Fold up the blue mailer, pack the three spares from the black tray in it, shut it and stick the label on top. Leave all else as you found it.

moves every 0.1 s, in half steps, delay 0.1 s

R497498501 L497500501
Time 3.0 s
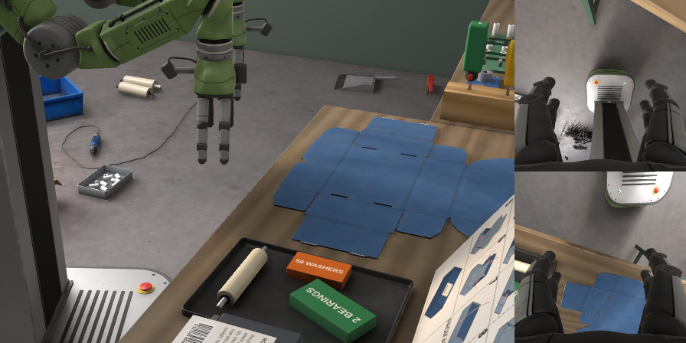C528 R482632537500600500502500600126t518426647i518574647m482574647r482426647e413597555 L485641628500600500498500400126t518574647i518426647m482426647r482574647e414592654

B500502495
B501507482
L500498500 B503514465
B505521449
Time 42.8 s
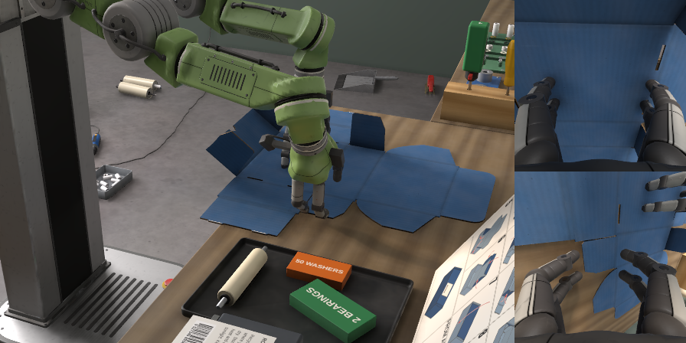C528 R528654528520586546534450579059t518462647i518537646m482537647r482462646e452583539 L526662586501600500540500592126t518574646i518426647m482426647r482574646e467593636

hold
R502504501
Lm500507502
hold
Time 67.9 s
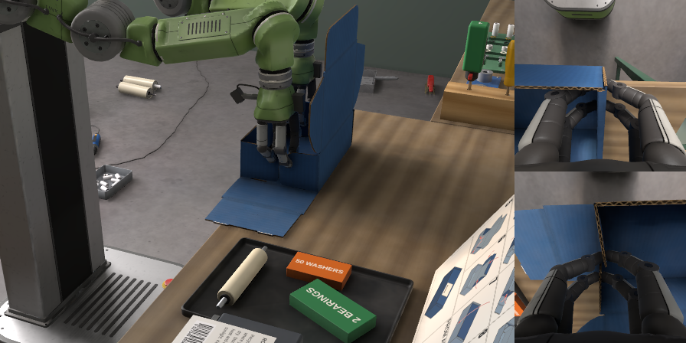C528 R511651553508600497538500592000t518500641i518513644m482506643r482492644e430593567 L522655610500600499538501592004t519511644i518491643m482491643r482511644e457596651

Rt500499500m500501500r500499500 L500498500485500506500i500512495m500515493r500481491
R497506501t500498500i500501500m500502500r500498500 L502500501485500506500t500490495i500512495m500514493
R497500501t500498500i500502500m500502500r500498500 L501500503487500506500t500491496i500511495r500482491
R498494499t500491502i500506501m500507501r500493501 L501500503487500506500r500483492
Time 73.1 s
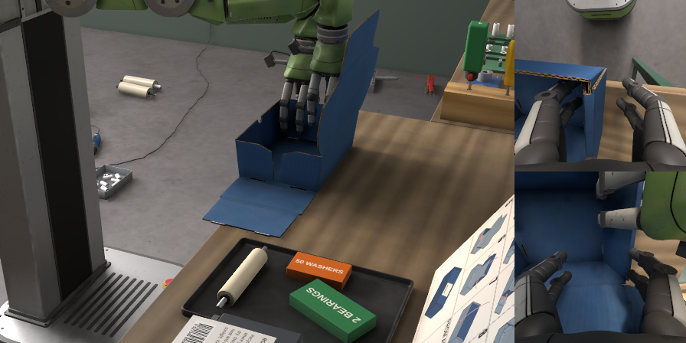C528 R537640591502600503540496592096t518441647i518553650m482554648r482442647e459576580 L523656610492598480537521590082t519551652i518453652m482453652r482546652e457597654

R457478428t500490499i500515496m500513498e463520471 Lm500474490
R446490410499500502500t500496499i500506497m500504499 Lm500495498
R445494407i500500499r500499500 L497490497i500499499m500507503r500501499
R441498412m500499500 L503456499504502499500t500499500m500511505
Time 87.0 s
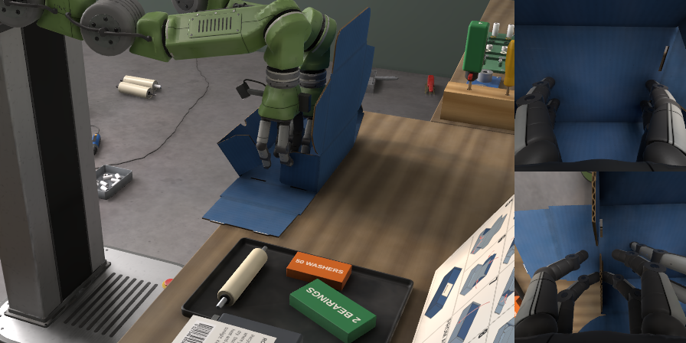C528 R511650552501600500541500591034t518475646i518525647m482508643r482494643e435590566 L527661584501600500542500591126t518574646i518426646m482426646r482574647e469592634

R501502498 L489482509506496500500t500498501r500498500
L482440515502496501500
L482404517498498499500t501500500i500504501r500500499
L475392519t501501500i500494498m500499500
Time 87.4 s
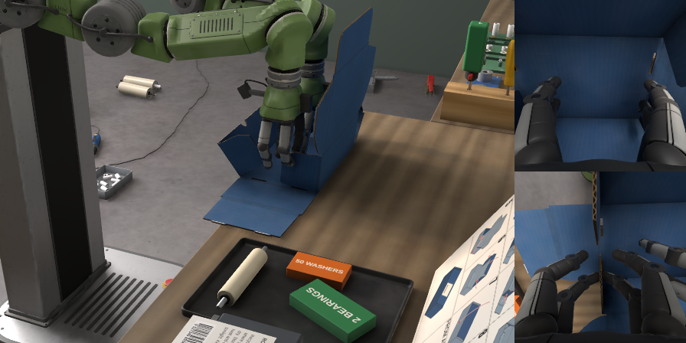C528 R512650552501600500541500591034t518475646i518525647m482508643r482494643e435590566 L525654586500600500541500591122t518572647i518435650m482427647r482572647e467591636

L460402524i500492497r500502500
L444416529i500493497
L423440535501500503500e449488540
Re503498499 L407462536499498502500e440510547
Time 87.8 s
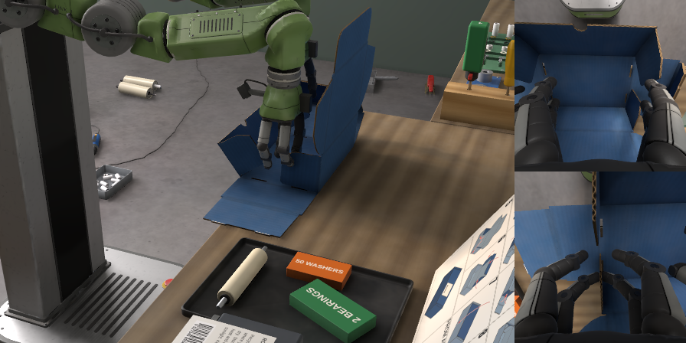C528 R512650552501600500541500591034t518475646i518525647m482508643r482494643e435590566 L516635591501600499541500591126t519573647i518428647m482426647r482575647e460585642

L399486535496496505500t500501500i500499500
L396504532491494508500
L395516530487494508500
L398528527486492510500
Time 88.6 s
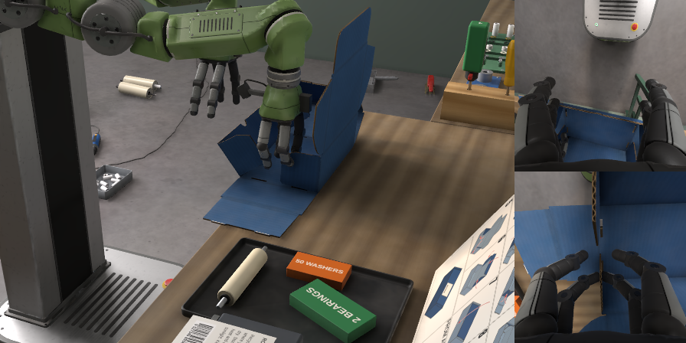C528 R512650552501600500541500591034t518475646i518525647m482508643r482494643e436590566 L477644599493598481531520593126t519574647i518426647m482426647r482574647e432591667

L474598472483490513500
L482594471483492511500
L502558475489494507500
L519516481
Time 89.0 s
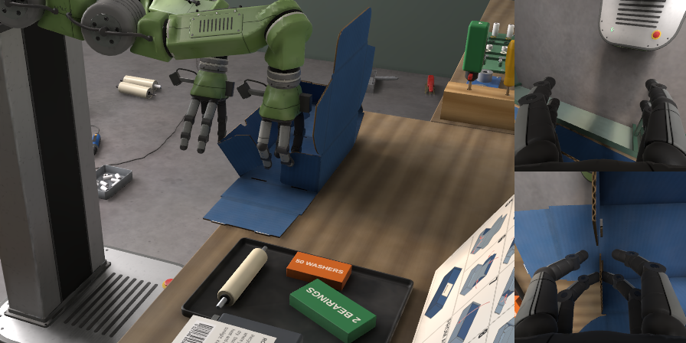C528 R512650552501600500541500591034t518475646i518525647m482508643r482494643e436590566 L472663594486594470522533592126t519574647i518426647m482426647r482574647e430599670

L531478483
L533460484
L537456483
L540464482
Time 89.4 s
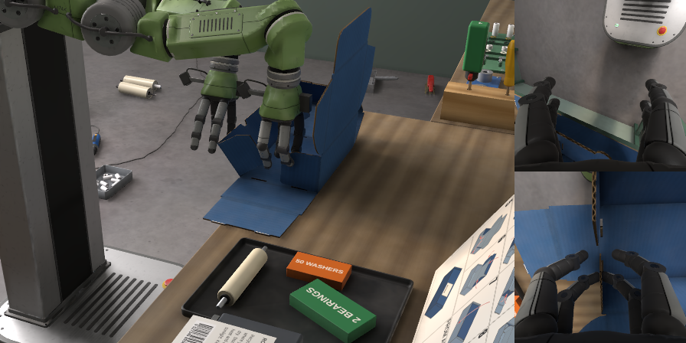C528 R512650552501600500541500591034t518475646i518525647m482508643r482494643e435590566 L478659590486594469521534592126t519574647i518426647m482426647r482574647e433599666

L545474479
L548482478
L545492479
L542500483
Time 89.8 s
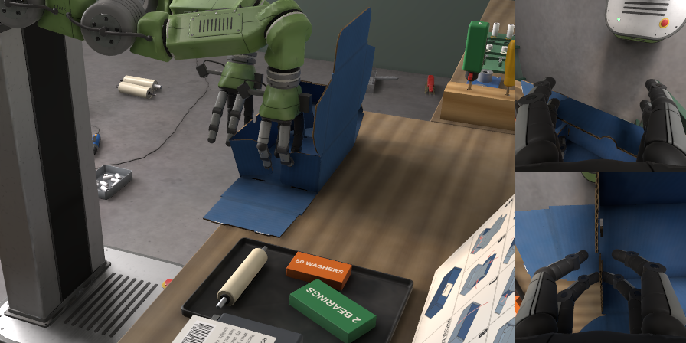C528 R512650552501600500541500591034t518475646i518525647m482507643r482494643e435590566 L488654586486594469522534591126t519574647i518426647m482426647r482574647e440598660

L525502489m500501500
hold
L500500500
hold
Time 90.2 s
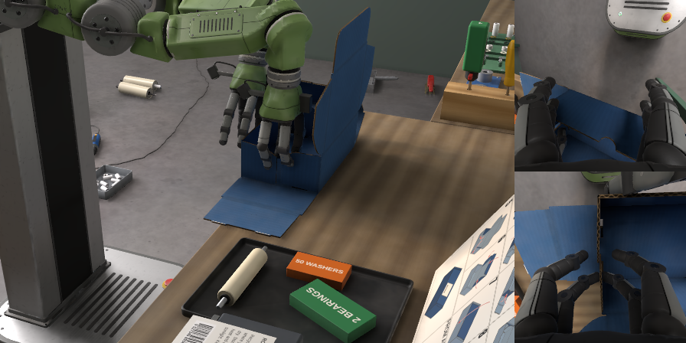C528 R512650552501600500541500591034t518475646i518525647m482508643r482494643e435590566 L492654584486594469522534591126t519574647i518426647m482425646r482574647e444598656

Lm500502500
hold
Rt500509500i500491500
Rt500522496i500484496
Rt500522495i500484495 Lm500501501
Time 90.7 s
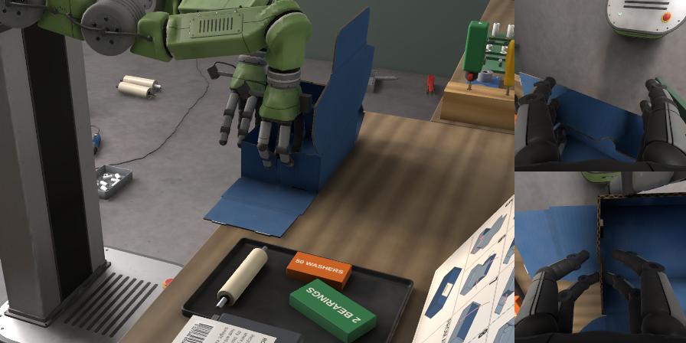C528 R512650552501600500541500591025t518480647i518521647m482508643r482494643e436590566 L492654584486594469522534591126t519574647i518426647m482426646r482574647e444598656

Rt500518495i500484495
Ri500487496
Rt500513494i500486495
Rt500518491
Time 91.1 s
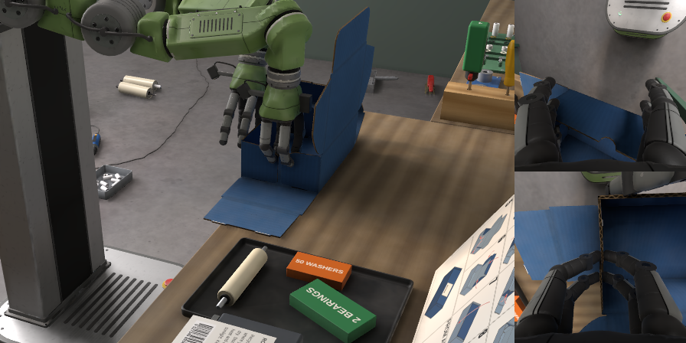C528 R512650552501600500541500591000t518496644i518510644m482508643r482494643e435590566 L492654584486594469522534591126t519574647i518426647m482426646r482574647e444598656

hold
hold
hold
Ri500484493
L499494502t500497500i500503500m500504501r500497500
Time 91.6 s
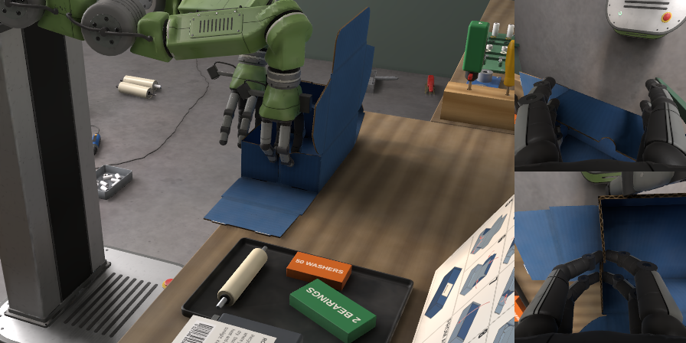C528 R512650552500600500541500591000t518499644i518513645m482508643r482494643e436590566 L492654584486594469522534592126t519574647i518426647m482426646r482574647e444598656

R497504501499500497500 L502460520508504496500t500495500i500505500m500506500r500495500
R497506501498500495500i500483493 L507422536517510493500m500505500
R495506502496500492500t500514492 L521400537521512494500t500496499i500503499m500503499r500496499
R497508503496500492500 L541400529520512498500t500498500i500505501m500505501r500495501e544460464
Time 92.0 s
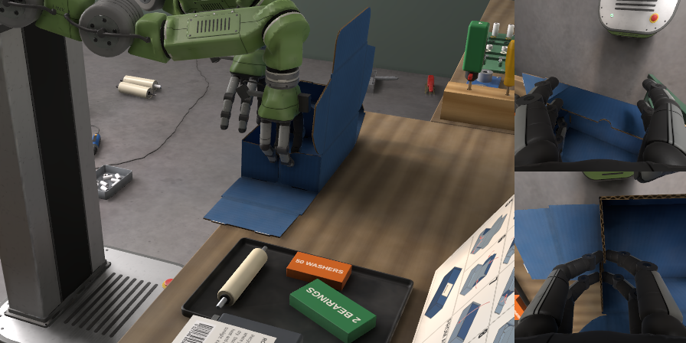C528 R512650552503600499541500591000t518500644i518513645m482508643r482494643e434590566 L493644589488596476527527593122t519570647i518431647m482432647r482569647e444594656

R497510501498500493500 L567412521516512501500t500486503i500523504m500522504r500478504e562464454
R497512501498502495500 L587426517510514501500t500500501i500503501m500503501r500497501e574462451
L599442519506512502500t500502499i500495498m500495498r500505498e577458461
R497512501498500499500e497504501 L600462528500510500500i500488497m500488497r500511497e571460478
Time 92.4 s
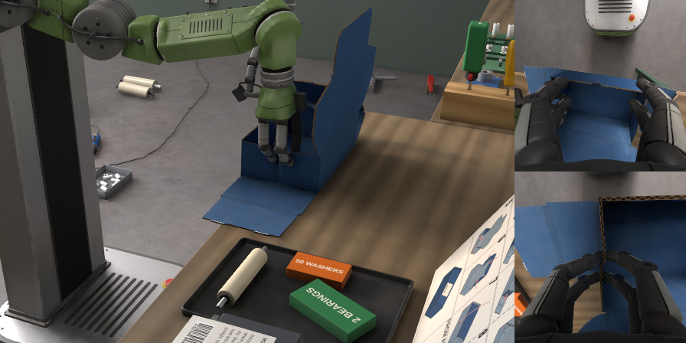C528 R512650552508600497541499591000t518500644i518513644m482508643r482494643e431592567 L508627594486598486535518592105t519563649i518443649m482443649r482558649e455586648

Re496510501 L593482551496506501500
L578498575491504501500
L561516593486500504500
L548530595482498504500
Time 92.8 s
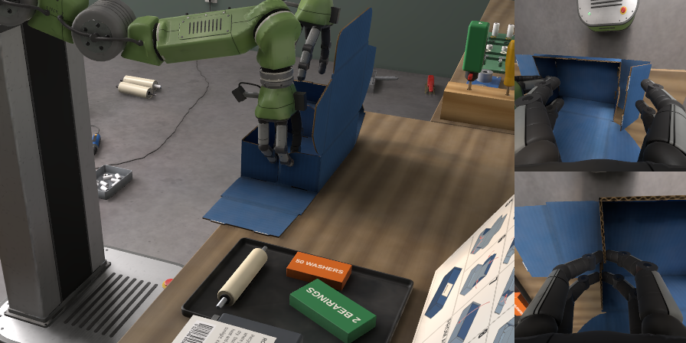C528 R512650552508600497541499591000t518500643i518513644m482508643r482494643e431593567 L526624605483597482539523589118t519567647i518433647m482433647r482567647e468581647

L527560581475498506500e502532545
L508582558470498509500
L492600518469498511500
L486596487473498510500
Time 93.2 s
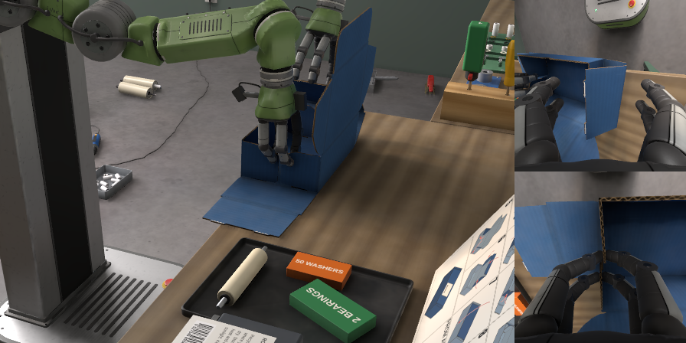C528 R512650552508600497541500591000t518500644i518513644m482508643r482494643e431593567 L530637620478590464535542583119t519568647i518433647m482433647r482567647e469587656

L484560471484500505500
L486514472
L488486475
L489476477
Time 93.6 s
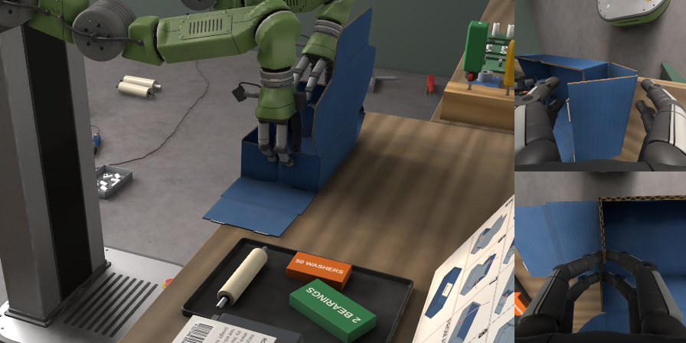C528 R512650552508600497541500591000t518500644i518513644m482508643r482494643e431593567 L527647615475585454534552579119t519568647i518433647m482433647r482567647e468594658

L489476475
L486480472
L484484467
L484486467
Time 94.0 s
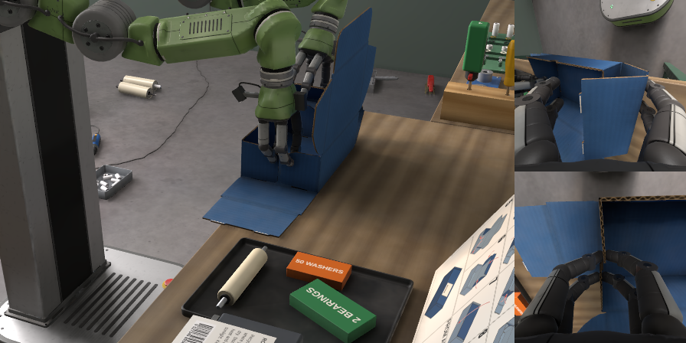C528 R512650552508600497541500591000t518500644i518513644m482508643r482494643e431593567 L525642609475586455534551579119t519568647i518433647m482433647r482567647e466592656

L484490467
L485494470
L488496473t499499500
L491496478
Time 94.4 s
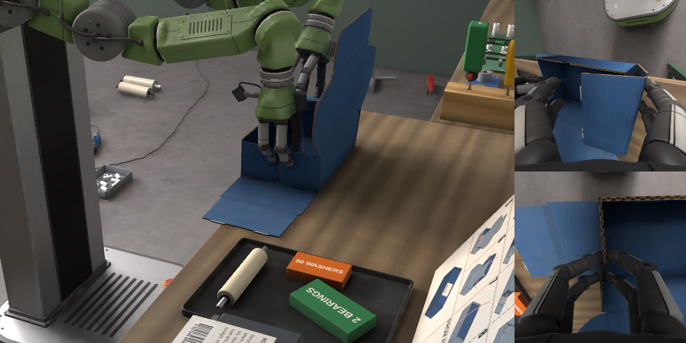C528 R512650552508600497541500591000t518500644i518513644m482508643r482494643e431593567 L522641603475586455534551579119t519568646i518433647m482433647r482568646e465592655

L493498485
hold
hold
Lt500498500
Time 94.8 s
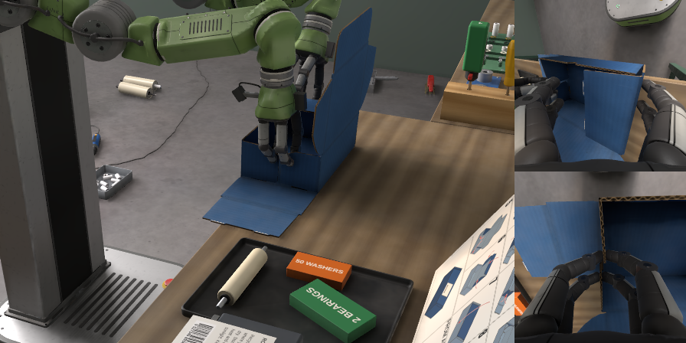C528 R512650552508600497541500591000t518500644i518513644m482508643r482494643e431593567 L521640600475586455534551579119t518568646i518433647m482433647r482568646e464592654

Li500503500m500503500
L499502502t500499500i500505500m500505500
L499502504i500505500
L501504504i500505500m500505500
L501504504502500501500i500505500m500505500
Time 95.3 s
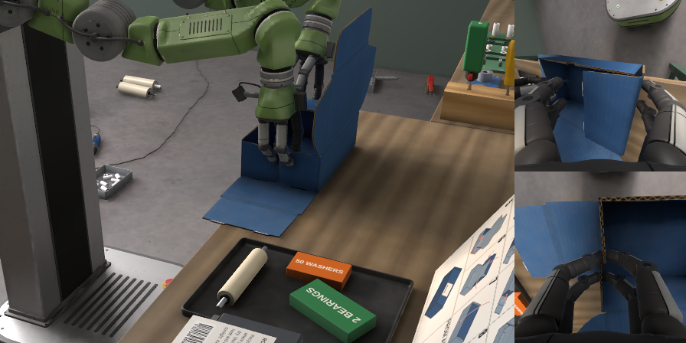C528 R512650552508600497541500591000t518500644i518513644m482508643r482494643e431593567 L521641601475586455534551579114t518568646i518438647m482438647r482568646e464592654

L501504503504500499500i500505500m500505500
L501504503i500505500m500505500
L501504503503500499500i500505500m500505500
L501506504503500499500i500505500m500505500
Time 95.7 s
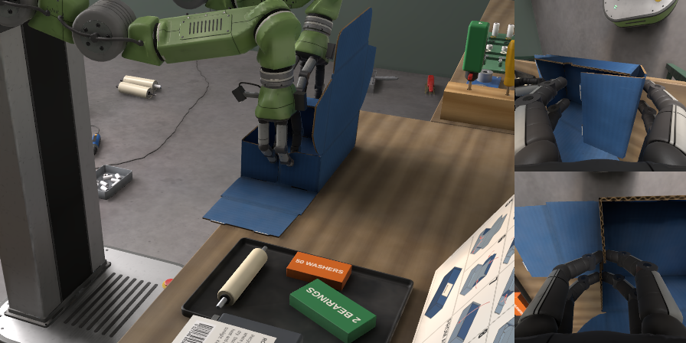C528 R512650552508600497541500591000t518500644i518513644m482508643r482494643e431593567 L522642602475587457534550580108t518568646i518444647m482443647r482568646e464592654

L501504504503500499500i500505500m500505500
L501504504503500499500i500505500m500505500
L501504503503500499500i500505500m500505500
L501504503503500499500i500505500m500505500
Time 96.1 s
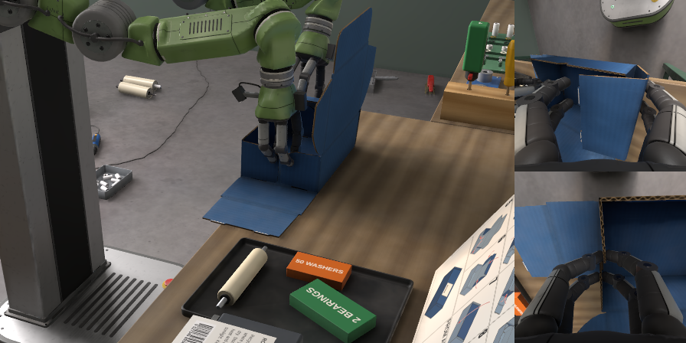C528 R512650552508600497541500591000t518500644i518513644m482508643r482494643e431593567 L522643603476588458534548581102t518568646i518449647m482449647r482568647e464592654

L501504504503500499500i500505500m500505500
L501504504505500498500i500505500m500505500
L501506503508500496500i500505500m500505500
L499508502511500493500i500505500m500505500
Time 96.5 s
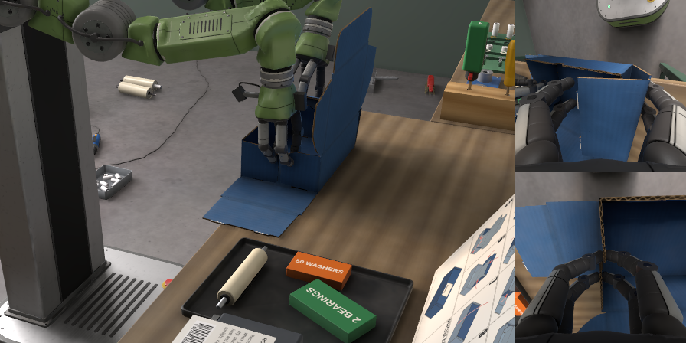C528 R512650552508600497541500591000t518500644i518513644m482508643r482494643e431593567 L522644604477589461535545582096t518567646i518455647m482455647r482568647e464593654

L497510501512500489500i500505500m500505500
L498512499515500488500i500505500m500505500
L498512499515500488500i500505500m500505500
L498512499515500486500i500505500m500505500
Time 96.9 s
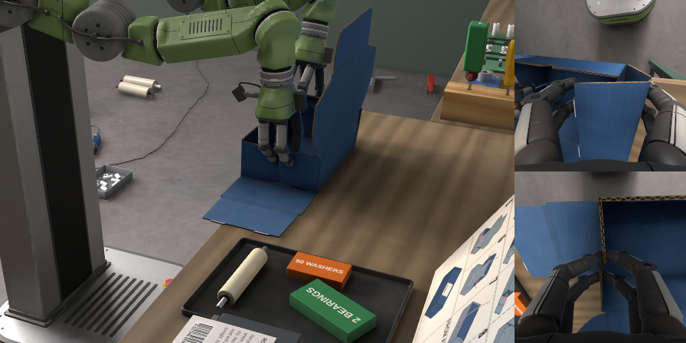C528 R512650552508600497541500591000t518500644i518513644m482508643r482494643e431593567 L522646604484594470538534586091t518567646i518461647m482460647r482568647e462594653

L498514499517498489500i500505500m500505500
L498514499518498489500i500505500m500505500
L499514497518500491500i500505500m500505500
L498516499518500491500i500505500m500505500
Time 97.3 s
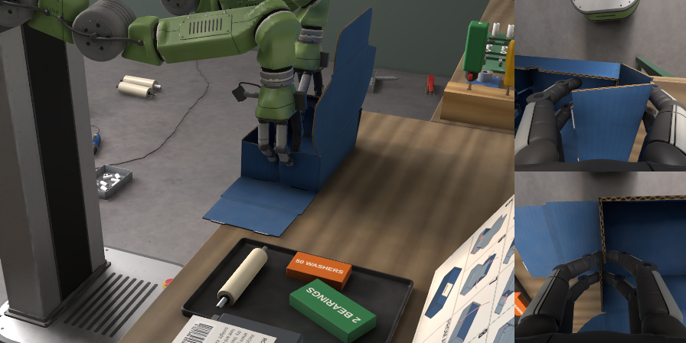C528 R512650552508600497541500591000t518500644i518513644m482508643r482494643e431593567 L523649605492598481539521590085t518567646i518466647m482466647r482567647e460595652

L500516500518500491500i500505500m500505500
L499514502516500491500i500505500m500505500
L501514503515500493500i500505500m500505500
L501512503513500494500i500505500m500505500
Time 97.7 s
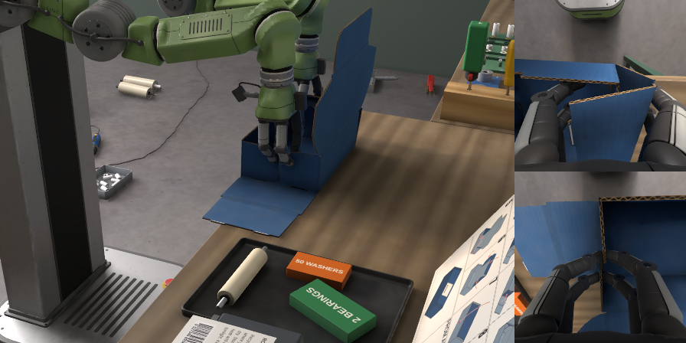C528 R512650552508600497541500591000t518500644i518513644m482508643r482494643e431593567 L523652605497600493541507591080t518568646i518472647m482472647r482567647e459596650

L502510505510500495500i500505500m500505500
L501508504i500505500m500505500
L501504504503500499500i500505500m500505500
L502502505i500505500m500505500
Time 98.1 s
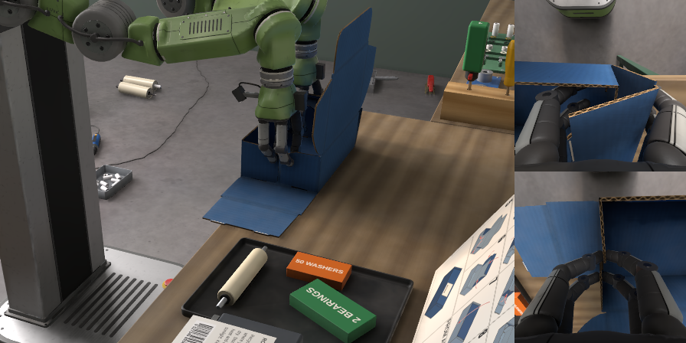C528 R512650552508600497541500591000t518500644i518513644m482508643r482494643e431593567 L523654606500600499541501591074t518567646i518477647m482477647r482567647e459597649

L502500507i500505500m500505500
L502500507i500505500m500505500
L502498507i500505500m500505500
L502498505i500505500m500505500
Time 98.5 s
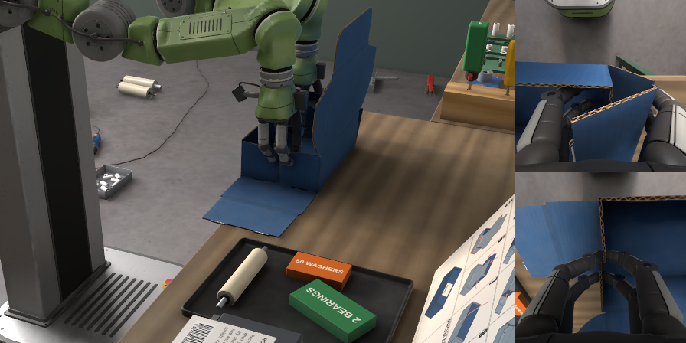C528 R512650552508600497541500591000t518500644i518513644m482508643r482494643e431593567 L524654608500600499541500591068t518567646i518483647m482483647r482567647e459597649

L502500505i500505500m500505500
L501500503i500505500m500505500
Li500505500m500505500
Li500505500m500505500
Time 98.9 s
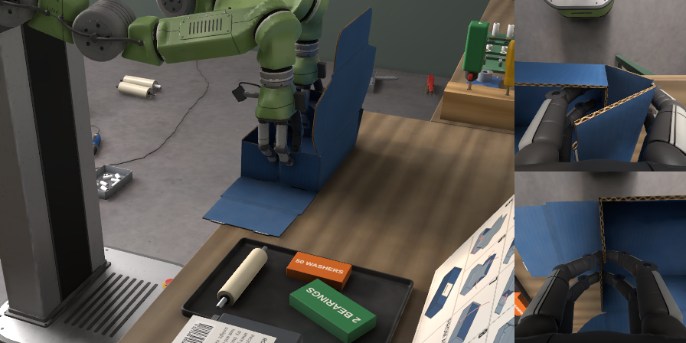C528 R512650552508600497541500591000t518500644i518513644m482508643r482494643e431593567 L524654608500600499541500591062t518567646i518489647m482489647r482567647e459597649

Li500505500m500505500
Li500505500m500505500
Lt500477501i500512494m500512494r500484503
Lt500466500i500524486m500524486r500467503
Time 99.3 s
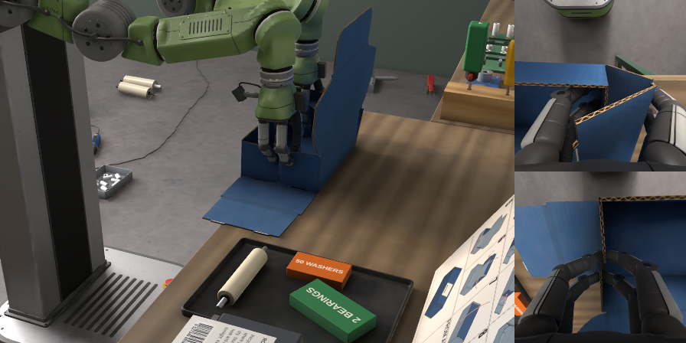C528 R512650552508600497541500591000t518500644i518513644m482508643r482494643e431593567 L524654608500600499541500591056t518567646i518494647m482494647r482567647e459597649

Lt500461497i500530479m500530479r500455500
Lt500476497i500528480m500527480
Lt500483498i500524482m500523483r500480498
Li500518485m500518486
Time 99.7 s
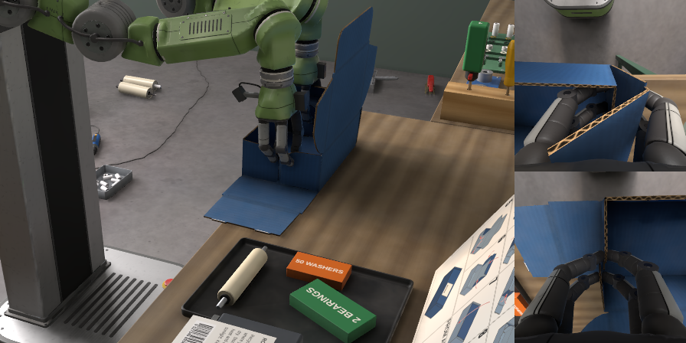C528 R512650552508600497541499591000t518501643i518514645m482508643r482494643e431593567 L524654608500600500541500591013t518537646i518507640m482507640r482535649e459597649

Li500518486m500517487
Li500517487
Rt500509495i500486496m500490496r500509496 Lt500490498i500515489m500514490r500489498
Rt500503499i500495499m500496499r500503499 L501500509492500504500t500492499i500512491m500511492r500493499
R496510499t500499500i500500501m500501500r500499500 L502502511487500506500t500494499i500511492m500510493r500495499
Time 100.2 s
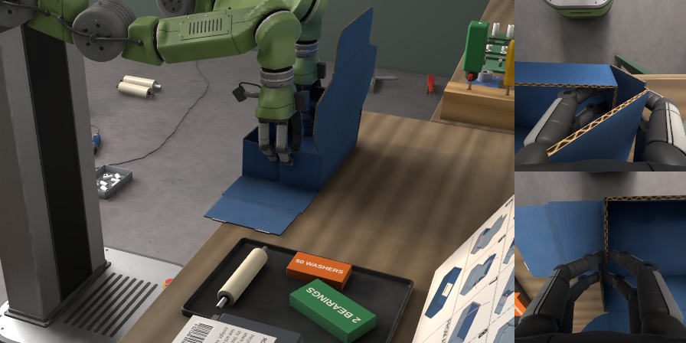C528 R512650552508600497541499591000t518501643i518515645m482508643r482494643e431593567 L524654608501600500541500591013t518537646i518507640m482507640r482535649e459597649

Ri500501500m500501500r500499500 L504502514485500507500t500495500i500510493m500509494r500497500
R497506501t500497500i500501499m500502500r500499500 L504504512485500507500t500495500i500509494m500508495r500497500
Rt500498500i500501499m500502500r500498500 L502506511485500507500t500495500i500508495r500498500
R499494502500500500500t500491501i500505500m500507501r500493501 L502506511485500507500i500507496m500506496
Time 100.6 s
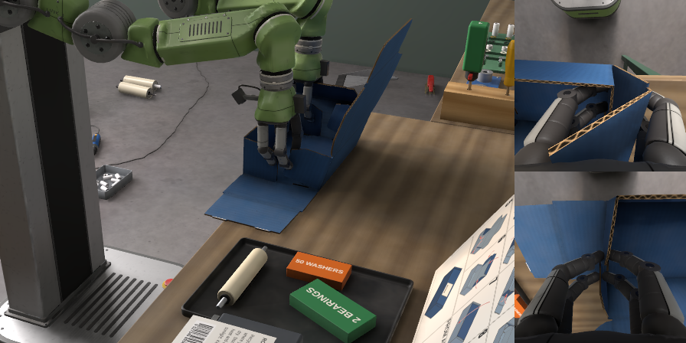C528 R511651552508600497541500591002t518499643i518517645m482510644r482492643e431593567 L525654609497600491541509591016t518540646i518507640m482507640r482538649e459597651

R500486500504500508500t500481502i500513501m500514502r500485502 L501506511485500507500i500505497m500504498r500498500
R503472499507502515500t500474502i500518501m500519502r500480502 L501506509485500507500t500495500i500502499m500500501
R511442506t500468501i500520501m500522501r500478502 L500508506i500502499
R522420516502500505500t500467499i500520501m500522501r500478501
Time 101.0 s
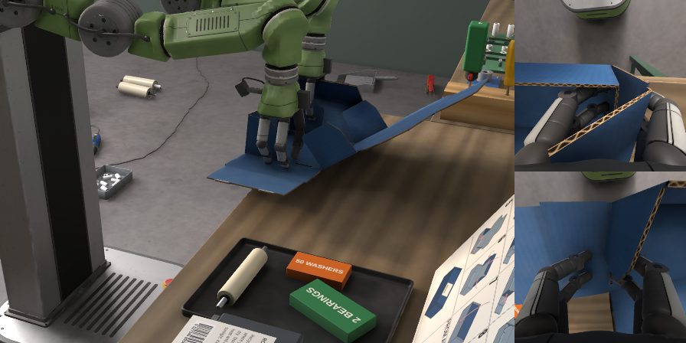C528 R512647552501600500542500591037t518477645i518530646m482525646r482476645e434590566 L526654611492598482541520589015t518539646i518508640m482508640r482538649e460597653

R540436545t500479500i500518501m500519501r500481501 Li500502499
R556468570t500493501i500511500m500511500r500488500 Lt500483497i500509498m500507499r500486495
R562490584t500502502i500504500m500504500r500496500 Li500513496m500506500
R565492588i500499500 Li500515494m500505500
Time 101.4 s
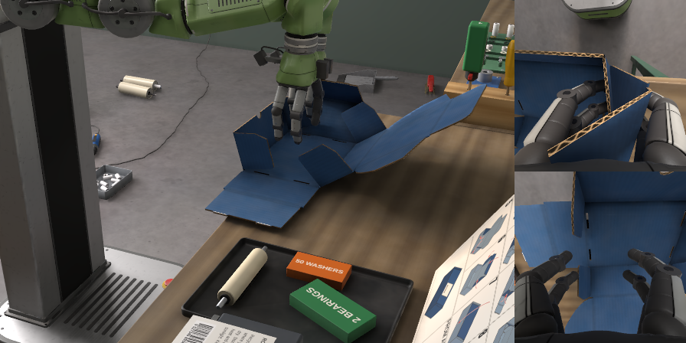C528 R521637563500600500541500591081t518453646i518549647m482545647r482456647e443582568 L526654611492598482541520589015t518537646i518506643m482511640r482535648e460597653

R562496591i500496500
R558500591499500497500t500501500i500495500 Li500509495m500502499
R549506593499500496500 Lt500487497i500505497r500491497
R541508590
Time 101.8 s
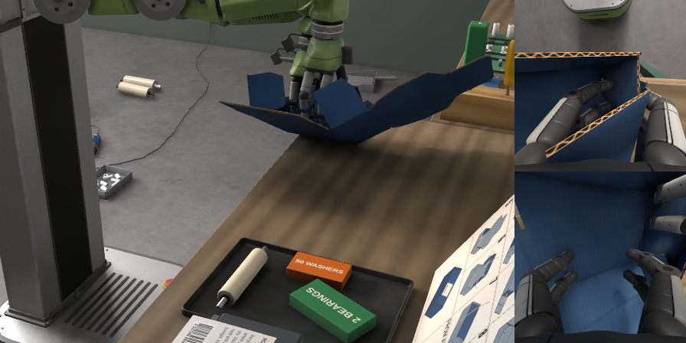C528 R534637582500600499542501591075t518455647i518546647m482545647r482456646e455576575 L526655611492598482541520589004t518533645i518512641m482514640r482532646e460598653

R524506559 Li500504498
R509502524501500496500
Ri500503500 Li500508496r500489498
Ri500505499
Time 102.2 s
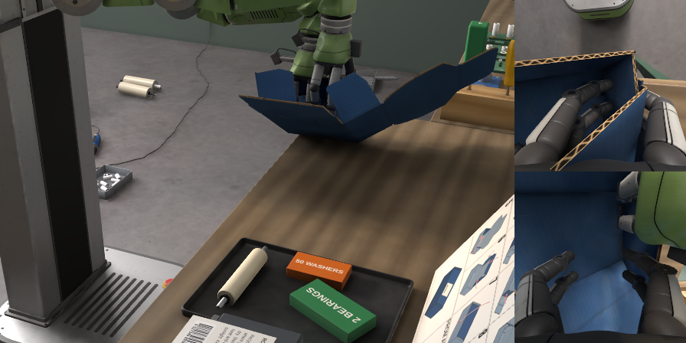C528 R538637592501600500542500591069t518456647i518540647m482543647r482456647e461573581 L526655612491598480540522589004t518531645i518510642m482514640r482533646e460598654

Ri500506499 Lt500493498i500506497r500492498
R497492501 Lt500497499i500502499r500497499
R497480501i500507499 Lt500501500i500499500m500499500r500501500
R497472501i500508500 Lt500501500i500498500m500498500r500501500
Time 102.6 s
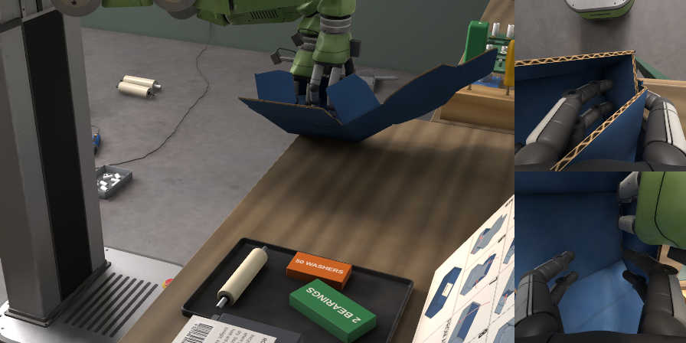C528 R538637592502600500542499591069t518456647i518541647m482544647r482456647e460574581 L526655611491598480540522589005t518532645i518511642m482514640r482534646e460598654

R498468499 Lt500501500i500498500m500497500r500501500
R498470499i500509500 Lt500501500i500498500m500497501r500501500
R498470499i500508499 Lt500504500i500492501m500490503r500504500
R496484499 Lt500511500i500476502m500475505r500511500
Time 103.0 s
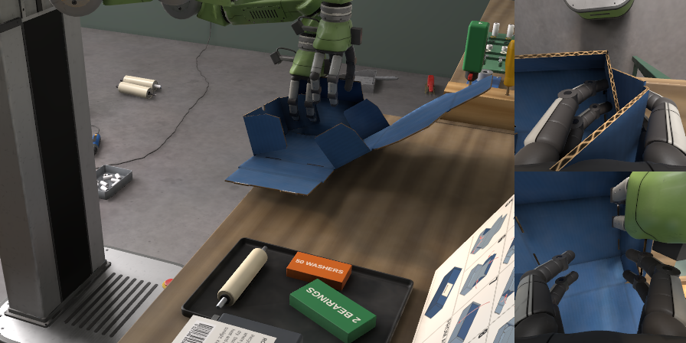C528 R538630592502600500542499591075t518456647i518546647m482544647r482456647e460571581 L526655611491598480540521589016t518536645i518504643m482511640r482537646e460598653

Ri500501500 Lt500519501i500461501m500462506r500518500
Ri500496500 L498496499t500522500i500457502m500456504r500525499
L498492499t500518500i500462501m500457502r500521499
Ri500496500 L498492499t500515500i500471501m500465500r500516500
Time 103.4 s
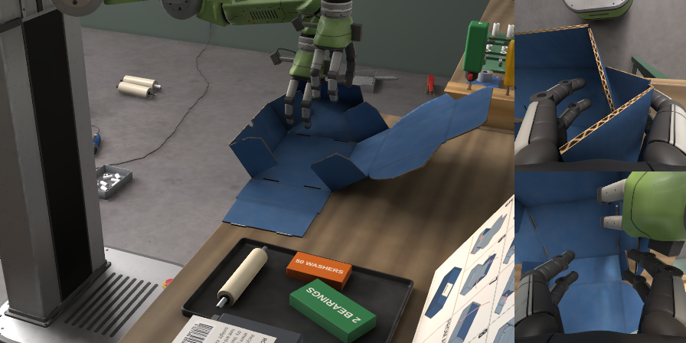C528 R538629592502600500542499591076t518456647i518547646m482544647r482456647e460570581 L526655611492598481541521589075t518557646i518465646m482471647r482558646e460598653

R498498499 L498492499t500514501i500477501m500472500r500512501
R498498499 L496494499t500509501i500481500m500479499
L496494499t500505500
hold
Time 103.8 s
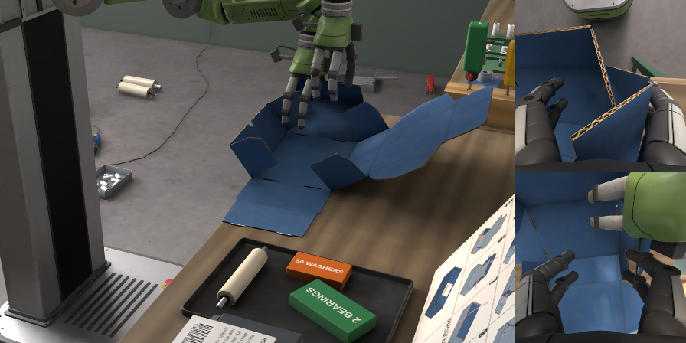C528 R538629592502600500542499591074t518456647i518545646m482544647r482456647e461570581 L526654611492598481541521589120t518573647i518436647m482437647r482574647e460597653

L498496499
Lt500499500
Lt500498500m500499500
Lt500496500
Lt500496500
R496496499 Lt500496500
R496494501 L496498501
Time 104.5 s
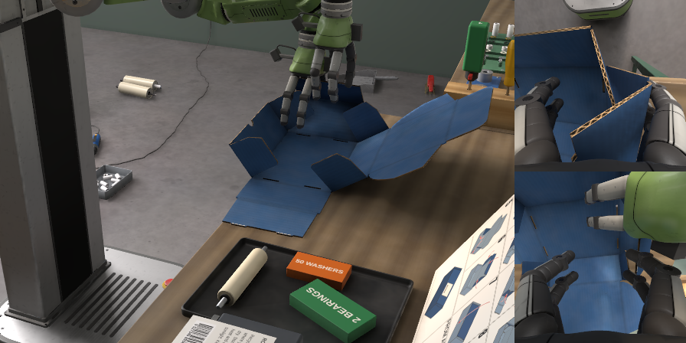C528 R538629592502600500542499591073t518456647i518545646m482544647r482456647e460570581 L526653611492598481541521589121t518570647i518433647m482432647r482574647e460597653

R496496501
L496498499
hold
hold
